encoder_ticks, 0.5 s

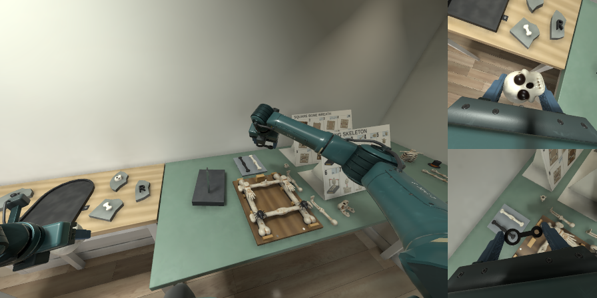R joints 77 41 -70 78 -136 91 74, 634 -347 219, 41 -39 -82, -68 -73 1, 77. L joints 46 81 -58 133 -128 70 61, 410 326 152, 49 6 -87, 9 -100 -1, 64. Torso joints 492. Base. Camera 115 -22 570, 81 -21 -55, -25 -97 0
2920,2512,1256,2936,496,3079,2894,77,2575,2973,1383,3563,586,2850,2746,64,492,0,0,2048

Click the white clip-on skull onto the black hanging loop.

2887,2445,1235,2877,449,3177,3120,67,2574,2973,1382,3563,585,2849,2746,54,493,0,0,2048
